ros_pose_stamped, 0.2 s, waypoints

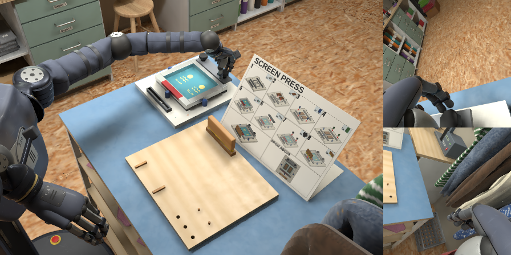R 362 -201 1199, 0 0 -100, 100 0 0, 96, tips 15 -12 123, 21 106 124, 4 106 125, -13 107 122, -28 104 102. L 602 660 949, 0 0 -100, -42 -91 0, 40, tips 15 -19 125, 24 -74 125, 6 -74 125, -10 -40 66, -21 -39 59. Base. Camera 659 -585 1933, -10 68 -72, 99 15 0
right_pose: {position: {x: 0.3619, y: -0.2007, z: 1.1991}, orientation: {x: -0.707, y: -0.707, z: 0.000, w: 0.000}}
right_gripper: {position: 0.0960}
right_thumb: {thumb_x: 0.0149, thumb_y: -0.0121, thumb_z: 0.1231}
right_index: {index_x: 0.0211, index_y: 0.1057, index_z: 0.1242}
right_middle: {middle_x: 0.0040, middle_y: 0.1063, middle_z: 0.1253}
right_ring: {ring_x: -0.0125, ring_y: 0.1067, ring_z: 0.1216}
right_little: {little_x: -0.0281, little_y: 0.1044, little_z: 0.1022}
left_pose: {position: {x: 0.6020, y: 0.6596, z: 0.9486}, orientation: {x: 0.977, y: -0.214, z: 0.000, w: 0.001}}
left_gripper: {position: 0.0398}
left_thumb: {thumb_x: 0.0150, thumb_y: -0.0195, thumb_z: 0.1245}
left_index: {index_x: 0.0237, index_y: -0.0740, index_z: 0.1253}
left_middle: {middle_x: 0.0063, middle_y: -0.0745, middle_z: 0.1254}
left_ring: {ring_x: -0.0096, ring_y: -0.0403, ring_z: 0.0657}
left_little: {little_x: -0.0214, little_y: -0.0394, little_z: 0.0589}
base: {forward: 0.0000, left: 0.0000, turn_left: 0.000}

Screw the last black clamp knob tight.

right_pose: {position: {x: 0.3618, y: -0.2006, z: 1.1993}, orientation: {x: -0.707, y: -0.707, z: 0.000, w: 0.000}}
right_thumb: {thumb_x: 0.0149, thumb_y: -0.0120, thumb_z: 0.1231}
left_pose: {position: {x: 0.6016, y: 0.6599, z: 0.9485}, orientation: {x: 0.974, y: -0.227, z: 0.000, w: 0.001}}
left_gripper: {position: 0.0326}
left_thumb: {thumb_x: 0.0151, thumb_y: -0.0254, thumb_z: 0.1245}
left_index: {index_x: 0.0236, index_y: -0.0702, index_z: 0.1253}
left_middle: {middle_x: 0.0063, middle_y: -0.0709, middle_z: 0.1249}
left_ring: {ring_x: -0.0096, ring_y: -0.0398, ring_z: 0.0657}
left_little: {little_x: -0.0214, little_y: -0.0389, little_z: 0.0593}
